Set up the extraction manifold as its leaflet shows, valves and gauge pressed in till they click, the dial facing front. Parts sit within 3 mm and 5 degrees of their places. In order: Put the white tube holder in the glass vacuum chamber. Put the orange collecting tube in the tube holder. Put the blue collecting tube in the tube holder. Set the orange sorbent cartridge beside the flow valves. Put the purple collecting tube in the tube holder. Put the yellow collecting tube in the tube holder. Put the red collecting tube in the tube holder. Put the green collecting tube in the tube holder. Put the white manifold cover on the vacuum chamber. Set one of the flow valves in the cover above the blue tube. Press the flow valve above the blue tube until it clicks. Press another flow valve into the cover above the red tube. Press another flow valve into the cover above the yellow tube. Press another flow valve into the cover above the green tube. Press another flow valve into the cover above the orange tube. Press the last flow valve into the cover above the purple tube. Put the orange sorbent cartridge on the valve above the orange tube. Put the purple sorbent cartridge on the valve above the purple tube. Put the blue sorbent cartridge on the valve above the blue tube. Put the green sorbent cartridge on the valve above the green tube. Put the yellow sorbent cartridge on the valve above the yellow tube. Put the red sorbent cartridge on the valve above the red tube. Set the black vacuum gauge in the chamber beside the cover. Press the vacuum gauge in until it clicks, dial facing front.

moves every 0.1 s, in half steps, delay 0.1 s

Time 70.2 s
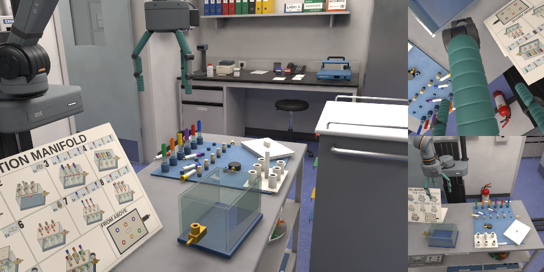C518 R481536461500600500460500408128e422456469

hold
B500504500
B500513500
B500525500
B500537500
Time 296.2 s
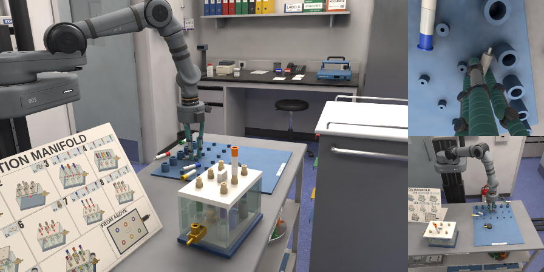C518 R490617560503600501400503501023e463491547

R500440492502500500500
R502426474504500500500
R504430452506500502500
R509446428508502502500
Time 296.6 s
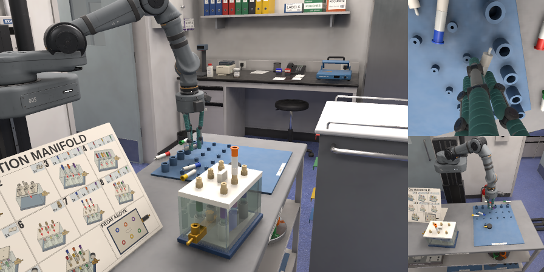C518 R490607558504600503400504502023e461481543

R511462410510504502500
R511472400512504502500
R511474400512502502500
R511474402518502498500
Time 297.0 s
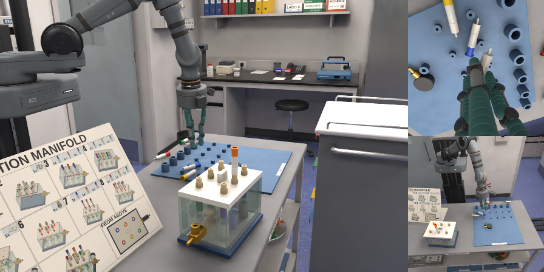C518 R492597537504599511400503504023e462472525

R513472404524502494500
R513472402528502490500
R513472402530502488500
R515472408530502484500
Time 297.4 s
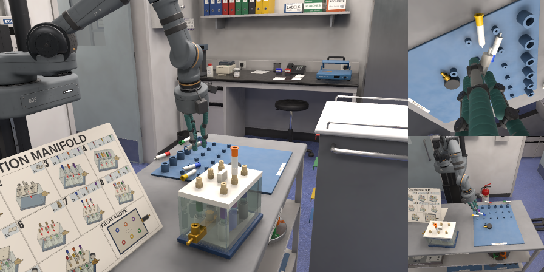C518 R494591519508596525400506507023e461468498

R515474414530502480500e461512368
R513476422530502478500e461518378
R511476426528504476500
R513478428526504474500
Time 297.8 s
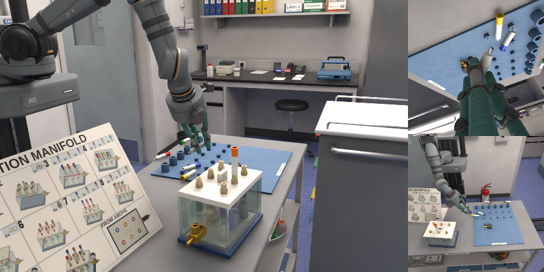C518 R497585498523585547403520512022e454469470

R513478428526504472500
R513478430522504470500
R511480432518506470500
R511480434514506468500
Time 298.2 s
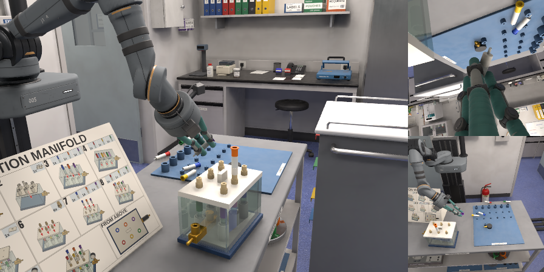C518 R500581484539571558408535519022e446475450

R511480436514508466500
R511480434512508466500
R511480432512508466500
R511478430512508468500
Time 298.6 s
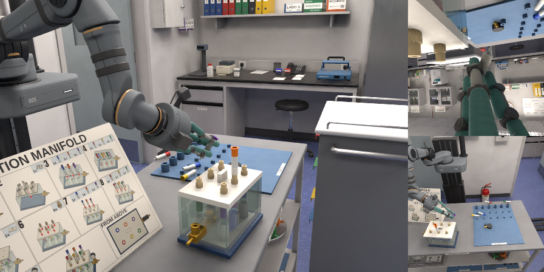C518 R502576468560550562422556529022e439483435

R511478430510510468500
R509478430504512466500
R511478428500516466500
R511478424500516468500
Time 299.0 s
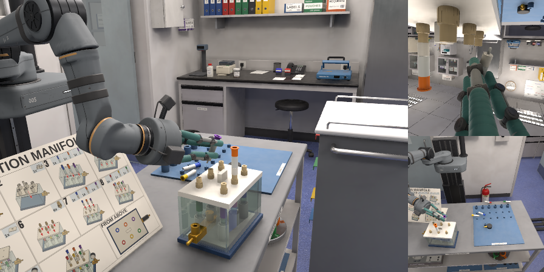C518 R505571452575530559441571538022e433493423

R511478422500516468500
R511476416498516466500
R511478414498514468500
R509498428500512474500
